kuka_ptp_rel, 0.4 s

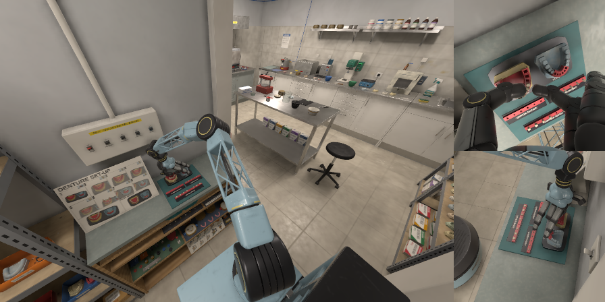R joints 19 67 47 78 116 -65 -23, 858 46 68, 2 -22 -98, -39 -90 19, 10, tips 0 -18 158, 30 114 166, 0 15 160, -30 111 167. Torso joints 633. Camera 11 155 915, 63 -44 -64, -57 -82 0

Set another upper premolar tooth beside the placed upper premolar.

PTP_REL {A1 4.82, A2 -4.15, A3 -0.97, A4 8.85, A5 5.17, A6 2.48, A7 19.50}
GRIP(6.5)
SET_thumb({thumb_x 0.0, thumb_y -0.2, thumb_z 1.0})
SET_index({index_x 0.0, index_y 1.3, index_z -0.8})
SET_ring({ring_x 0.0, ring_y 8.0, ring_z -5.6})
